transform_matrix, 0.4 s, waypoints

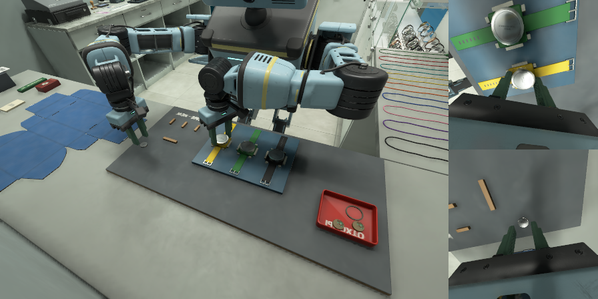R 551 -234 49, 0 1 -100, 100 0 0, 32. L 444 13 48, 0 0 -100, 89 -45 0, 46. Base. Camera 869 262 493, -61 -35 -71, -45 89 -5
right matrix: -0.002 1.000 -0.005 0.551 1.000 0.002 0.006 -0.234 0.006 -0.005 -1.000 0.049; gripper: 0.032
left matrix: 0.449 0.894 -0.001 0.444 0.894 -0.449 -0.005 0.013 -0.005 0.001 -1.000 0.048; gripper: 0.046
base: 0.000 0.000 0.000

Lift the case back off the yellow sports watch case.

right matrix: -0.002 1.000 -0.005 0.551 1.000 0.002 0.005 -0.235 0.005 -0.005 -1.000 0.049
left matrix: 0.198 0.980 0.000 0.444 0.980 -0.198 -0.004 0.013 -0.004 0.001 -1.000 0.053; gripper: 0.036
